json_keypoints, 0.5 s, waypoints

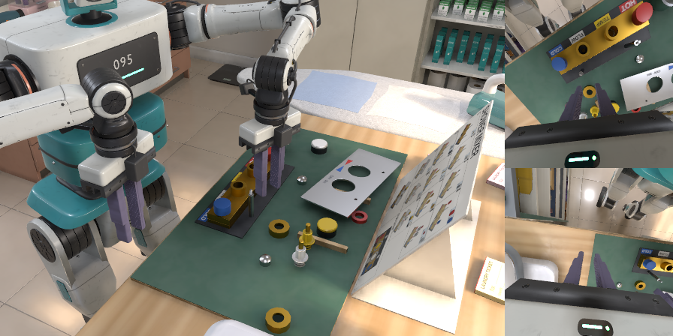R 374 -204 172, 0 0 -100, -20 98 0, 26. L 441 107 111, -1 -1 -100, 15 99 -1, 32. Base. Camera 944 -594 762, -50 65 -57, 79 62 0
{"right": {"points": [373.6, -204.0, 292.0, 378.6, -227.0, 172.1, 369.2, -181.6, 171.9]}, "left": {"points": [441.8, 107.8, 231.3, 444.5, 133.0, 111.1, 436.6, 81.3, 111.5]}, "base": [0.0, 0.0, 0.000]}

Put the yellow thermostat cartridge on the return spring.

{"right": {"points": [373.4, -204.2, 292.1, 378.4, -227.1, 172.1, 369.0, -181.6, 172.0]}, "left": {"points": [552.9, 94.4, 205.9, 565.3, 117.0, 85.8, 540.9, 70.7, 86.0]}, "base": [-0.1, 0.0, 0.000]}
